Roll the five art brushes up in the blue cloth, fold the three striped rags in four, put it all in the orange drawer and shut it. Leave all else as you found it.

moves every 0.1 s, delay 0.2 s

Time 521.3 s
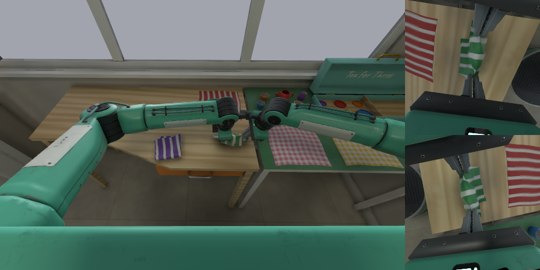C552 R547646362472592528496470595002e640579298 L522646362504596529504529404004e428590331 E500552

R499509488509500500500 L498508488509500500500
R499509488509500499500 L498508488509500500500
R499509488510500499500 L499509488509500500500
R499509489509500500500 L499509488509500500500
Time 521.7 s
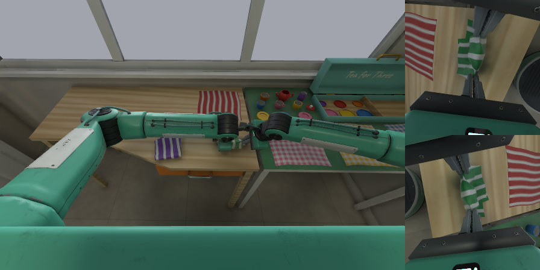C552 R547650357472588539497458591002e643582294 L521650357503591541504541409004e427593330 E500552

R499509489509499500500 L499508490509500500500
R499508490509499500500 L499508490509500500500
R499508491508500500500 L499508491508500500500
R499507491508500500500 L499507491507500500500e503505498
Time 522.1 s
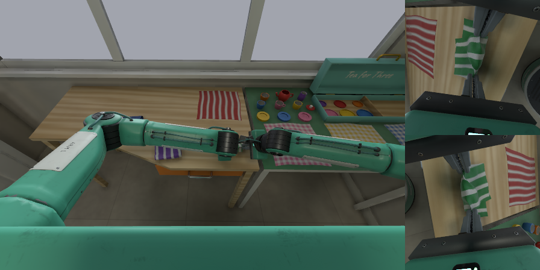C552 R547654353472582550496447585002e644587289 L521654353503585553503553415004e428596329 E500552

R499507491507500500500 L499506492507500500500e503504499
R499506492507500500500 L499505492507500499500e503503499
R498505494506500500500 L499505493506500499500e503505498
R498503495505500500500 L499503494505500500500
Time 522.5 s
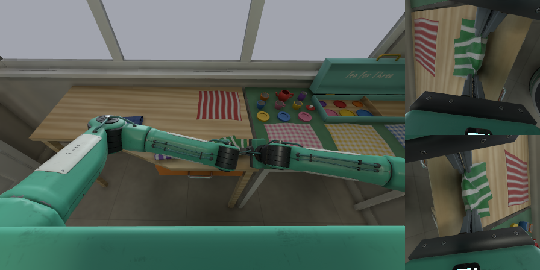C552 R547658349472575560496437578002e645591285 L521657349503578562504562422004e429598328 E500552

R499503495504500500500 L499503495504500500500
R500502496
L499501498501500500500
R499499499501500500500 L500500499
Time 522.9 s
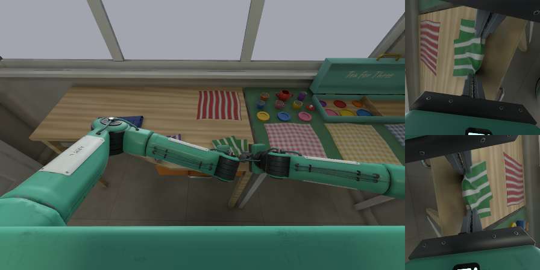C552 R546659348472572564496433574002e645594283 L521659348504575566504566425004e430600328 E500552

hold
hold
L499499499
hold
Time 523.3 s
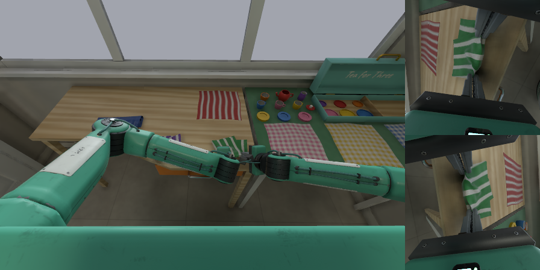C552 R546659348472571564497432574002e645594282 L521659348503574567504567426004e430600328 E500552

hold
hold
R499499500 L498499499
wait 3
R499499499500500499510 L500499500501500500504
R499499499500500499505
L499499499500500500505
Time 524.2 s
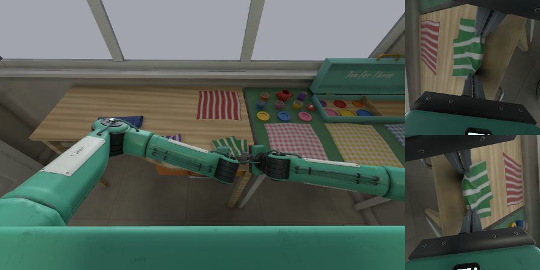C552 R546659348472572564496432574007e645594283 L521659348503574567504567426005e430600328 E500552

R499499499500500500497
L499499499500500500497
hold
L500499499500500500505
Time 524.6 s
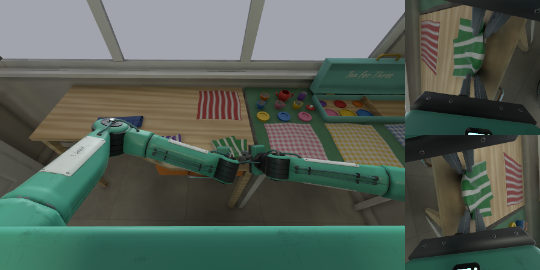C552 R546659348472572564496433574012e645594283 L521659348503574567504567426004e430600328 E500552

R499499500500500500497
hold
R499499499501500500505
R499499499501500500509 L499499500500500500505
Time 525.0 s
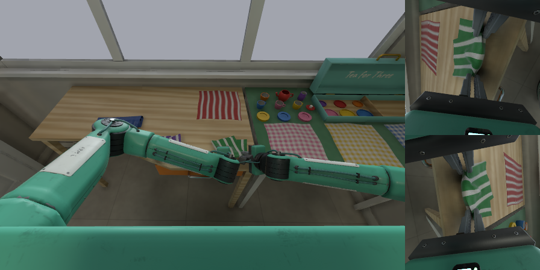C552 R546659348472572564496433574003e645594283 L521659348503574567504567426009e430600328 E500552

R499499499500500500500
hold
hold
R500499499500500500504 L499499499500500499504
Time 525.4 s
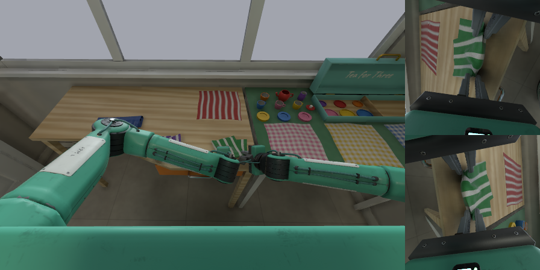C552 R546659348472571564496432574012e645594283 L521659348503574567503567426014e430600328 E500552

hold
R500499498 L499499498
R500498496 L499498496
R500495494 L499496493501500500503
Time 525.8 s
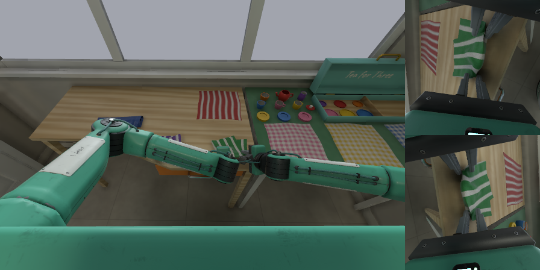C552 R546659348472571564496432574016e645594283 L521659348504574567504567426018e430600328 E500552

R501493492 L499493491
R502492490500500500503 L499491490
R503491489 L499490490
R503490490 L499490490500500500503
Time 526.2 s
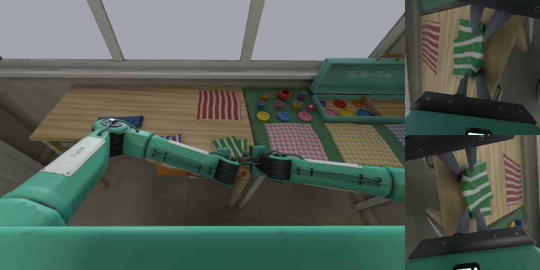C552 R547657345472571564496432574016e647593281 L521657345504574567504567426021e430600327 E500552

R502491493 L499490492
R502491496 L498491495500499500500
R502491498499500500500 L498491498499498500500
R503491501497500500497 L497490500498495498503
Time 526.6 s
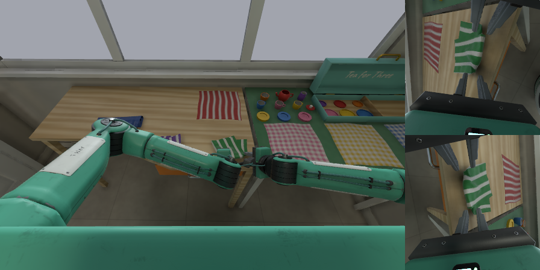C552 R548654342472572564496433574019e648591279 L521653342503574567504567426024e430600328 E500552

R504491503495500501500 L497489501498492497500
R504491504494500501500 L496489501498490496500
R504491505493501501500 L496489502497488495500
R503491505492501501500e501485508 L495489502496486495503e501503499
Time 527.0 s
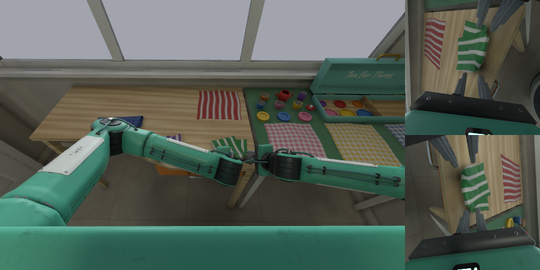C552 R550651343471574560497436577016e650586279 L520650342500576566512565425027e430600328 E500552

R503492506491501502500 L495489503496485494500e502503498
R503492506491500502496 L495490503496484494500e503506497
R503493506491500501500 L495492503496483494500e503508496
R503494506492500501500 L496493503496484494500
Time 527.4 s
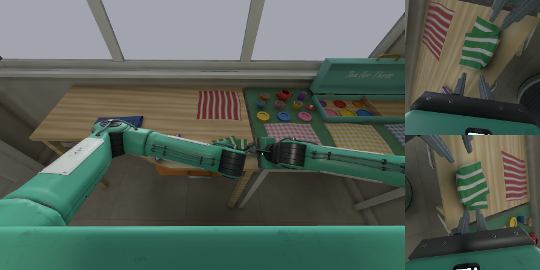C552 R552648346470580551499446584016e650581282 L518646343494579561532559426030e431602327 E500552

R502495506492500501500 L497495503496485494500
R502497506493500500500 L497497503496486494503
R501498507494500500500 L498499503496486494500
R501500507494500500503 L498499504496486494500
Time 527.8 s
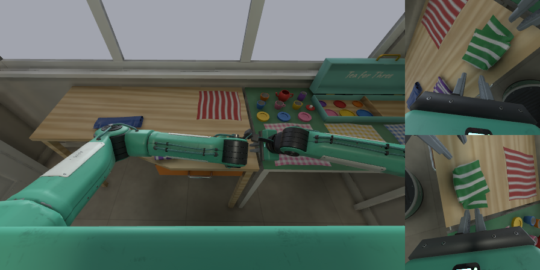C552 R553646349469586540499457590012e650578284 L517643345487584552555550433031e432606325 E500552

R501500508494500500500 L498500505496485494500e504504498
R501500508494501500494 L498500506496485494500e503496503
R501500509494501500500 L498500507496484494500e502491506
R500500510494500500500 L498500507496483494500e501489506
